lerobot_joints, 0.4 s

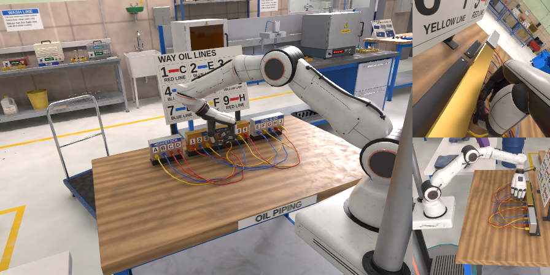R joints -22 50 64 -68 110 87, 688 110 47, -9 -5 -100, -9 -99 5, 0, tips 24 57 155, 26 76 158, 9 61 105, -14 57 94, -30 55 85. Torso joints 530. Base. Camera -292 678 590, 82 -41 -41, -47 -88 -6
{"j1.pos": -21.8, "j2.pos": 50.4, "j3.pos": 64.0, "j4.pos": -68.4, "j5.pos": 109.6, "j6.pos": 87.3, "grip.pos": 0, "thumb_x.pos": 24.5, "thumb_y.pos": 56.7, "thumb_z.pos": 154.7, "index_x.pos": 26.2, "index_y.pos": 76.3, "index_z.pos": 157.5, "middle_x.pos": 9.0, "middle_y.pos": 61.2, "middle_z.pos": 105.4, "ring_x.pos": -13.9, "ring_y.pos": 56.9, "ring_z.pos": 93.6, "little_x.pos": -30.0, "little_y.pos": 55.1, "little_z.pos": 85.0, "t1.pos": 530.0, "forward.pos": 0.0, "left.pos": 0.0, "turn_left.pos": 0.0}

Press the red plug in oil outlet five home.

{"j1.pos": -21.7, "j2.pos": 50.7, "j3.pos": 63.4, "j4.pos": -68.5, "j5.pos": 109.8, "j6.pos": 87.0, "grip.pos": 0, "thumb_x.pos": 25.4, "thumb_y.pos": 59.0, "thumb_z.pos": 152.8, "index_x.pos": 27.2, "index_y.pos": 71.5, "index_z.pos": 154.4, "middle_x.pos": 9.1, "middle_y.pos": 61.2, "middle_z.pos": 100.0, "ring_x.pos": -13.9, "ring_y.pos": 57.0, "ring_z.pos": 89.2, "little_x.pos": -29.2, "little_y.pos": 55.8, "little_z.pos": 80.3, "t1.pos": 530.0, "forward.pos": 0.0, "left.pos": 0.0, "turn_left.pos": 0.0}
